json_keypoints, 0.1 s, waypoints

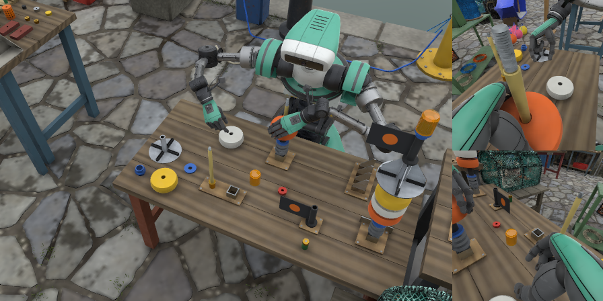R 531 -244 182, -24 43 -87, 87 50 0, 26, tips 15 19 124, 15 75 125, 7 44 74, -10 40 66, -21 39 59. L 459 -7 218, -35 -32 -88, -71 70 3, 96, tips 15 18 120, 21 -110 122, 4 -110 123, -12 -106 122, -28 -102 104. Base. Camera 1692 352 1523, -58 -30 -76, -44 90 -2
{"right": {"points": [560.0, -295.9, 286.0, 511.0, -255.8, 181.5, 550.4, -233.0, 181.7], "thumb": [14.9, 18.7, 124.1], "index": [15.1, 74.8, 125.2], "middle": [6.6, 43.7, 73.7], "ring": [-9.7, 40.1, 65.9], "little": [-21.5, 39.4, 59.1]}, "left": {"points": [501.2, 32.3, 322.9, 417.6, 33.8, 219.2, 500.5, -47.2, 215.9], "thumb": [14.8, 18.1, 119.9], "index": [20.9, -109.5, 122.0], "middle": [4.2, -110.1, 123.4], "ring": [-12.3, -106.4, 122.1], "little": [-28.1, -102.0, 103.6]}, "base": [0.0, 0.0, 0.000]}

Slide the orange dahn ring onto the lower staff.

{"right": {"points": [559.9, -295.6, 286.4, 510.7, -255.7, 182.0, 550.4, -232.6, 182.2], "thumb": [14.8, 19.0, 124.1], "index": [15.0, 74.5, 125.1], "middle": [6.6, 43.7, 73.8], "ring": [-9.7, 40.1, 65.2], "little": [-21.1, 39.5, 58.2]}, "left": {"points": [501.3, 32.1, 319.0, 417.7, 33.7, 215.2, 500.6, -47.3, 212.0], "thumb": [14.9, 19.4, 119.4], "index": [20.9, -110.6, 121.4], "middle": [4.2, -111.3, 122.9], "ring": [-12.3, -108.0, 121.5], "little": [-28.4, -103.6, 103.2]}, "base": [-0.1, -0.3, 0.001]}
